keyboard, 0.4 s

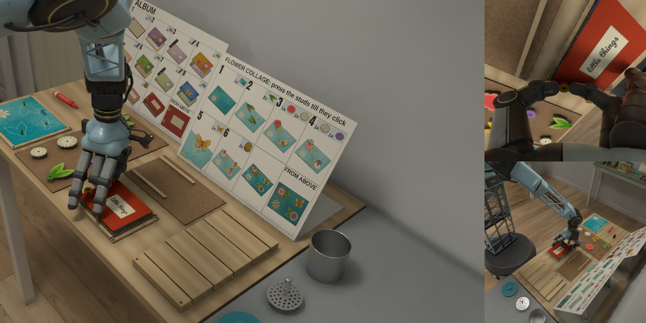R -234 810 994, -1 100 -5, -31 -5 -95, 15, tips 0 -22 157, 30 110 167, 0 16 160, -30 111 168. Base. Camera 1666, 6 59 81, 100 -10 0

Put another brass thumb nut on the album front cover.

> f1 x15
